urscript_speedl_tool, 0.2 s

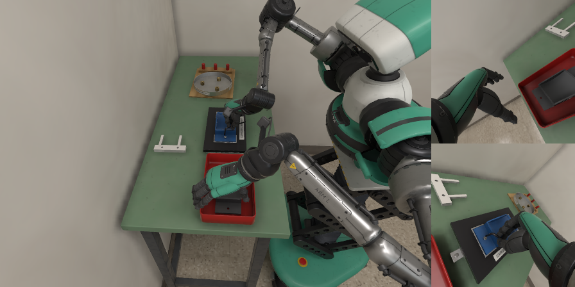R 48 612 708, -6 100 8, -50 -9 86, 0, tips 15 38 124, 23 53 125, 6 54 125, -10 43 56, -22 42 51. L 7 527 343, 0 100 0, 100 0 -8, 96, tips 15 10 124, 21 -102 125, 4 -104 125, -12 -104 121, -28 -102 104. Base. Camera 695, -1 71 71, 100 2 0

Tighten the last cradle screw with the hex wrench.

speedl(in_tool([0.007, 0.056, -0.002, 0.02, 0.17, -2.10]), a=5) # right
rq_move(255) # right
set_thumb([0.000, 0.000, 0.000]) # right
set_index([0.000, 0.000, 0.000]) # right
set_middle([0.000, 0.000, 0.000]) # right
set_ring([0.000, 0.000, 0.000]) # right
set_little([0.000, 0.000, 0.000]) # right
speedl(in_tool([0.000, 0.000, 0.000, 0.00, 0.00, 0.00]), a=5) # left
rq_move(0) # left
set_thumb([0.000, 0.000, 0.000]) # left
set_index([0.000, 0.000, 0.000]) # left
set_middle([0.000, 0.000, 0.000]) # left
set_ring([0.000, 0.000, 0.000]) # left
set_little([0.000, 0.000, 0.000]) # left
set_base([0.000, 0.000, 0.00])
